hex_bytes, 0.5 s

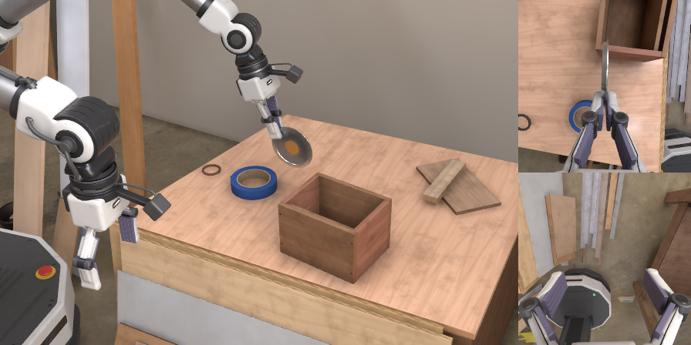R -245 671 817, 0 100 0, -35 0 -94, 96. L -5 771 1350, 28 95 -14, -55 4 -83, 3. Camera 986, -3 54 84, 100 5 0

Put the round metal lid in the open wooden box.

803807803800800801000CD29F994E8399738F1FE9
